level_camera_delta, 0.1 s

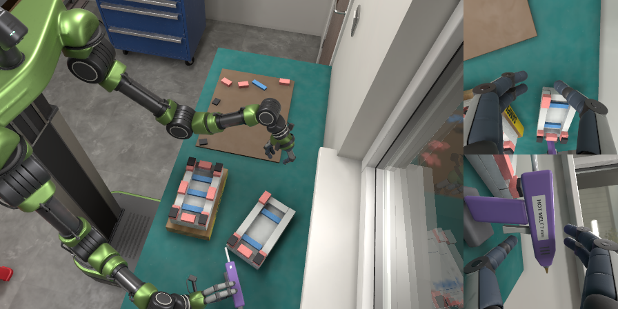R 7 1198 240, 96 -3 28, -2 -100 -3, 75, tips 0 -47 145, 12 45 147, -12 45 147. L 187 1142 717, -1 100 0, 82 1 -58, 42, tips 0 30 145, 12 -29 146, -12 -29 146. Base. Camera 1302, 1 84 54, 100 -1 0

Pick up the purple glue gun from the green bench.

R500500499500500500501t500500500i500501500m500501500 L500500500500500500499t500500500i500500500m500499500 B500500500
